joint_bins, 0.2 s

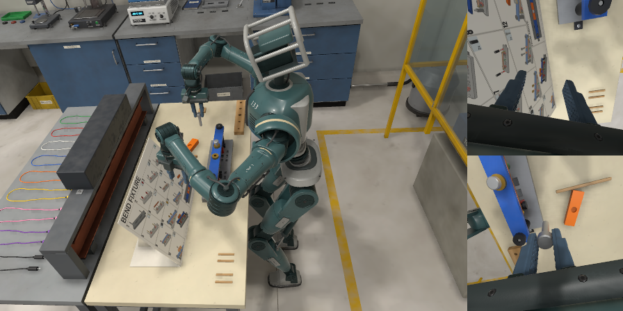R joints 109 31 -89 110 -71 95 -11, 380 -83 237, 0 0 -100, 100 1 0, 21. L joints 98 64 -81 113 -80 104 -60, 402 287 217, 0 1 -100, -93 36 0, 54. Torso joints 400. Base. Camera 61 1131 1099, 11 -73 -67, -99 -7 -9

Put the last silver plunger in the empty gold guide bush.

131 101 129 121 133 123 148 3 128 128 128 128 128 128 128 125 127 128 128 128
